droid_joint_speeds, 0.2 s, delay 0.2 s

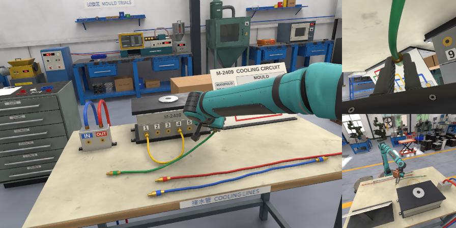R joints -18 4 105 -52 58 87, 768 69 942, 51 -54 -67, 72 69 -1, 14. Camera -12 447 1344, 91 -22 -36, -27 -96 -7

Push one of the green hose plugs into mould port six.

[0.13, -0.01, 0.02, 0.27, -0.58, -0.73, 1.00]
